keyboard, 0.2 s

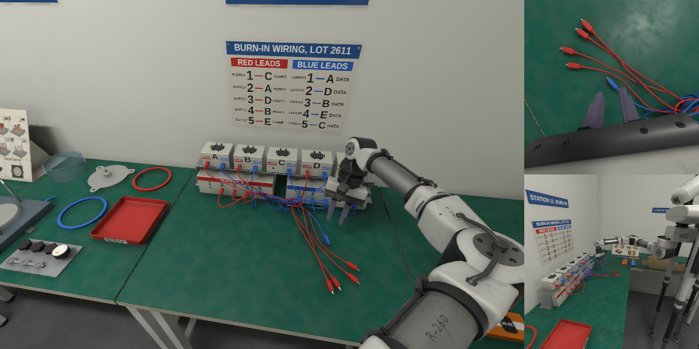R 225 553 474, -18 95 -26, -94 -8 34, 26. Base. Head 7 39. Camera 657, 0 63 78, 100 0 0

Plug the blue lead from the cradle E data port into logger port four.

> a8 f28 s5 q13 l3
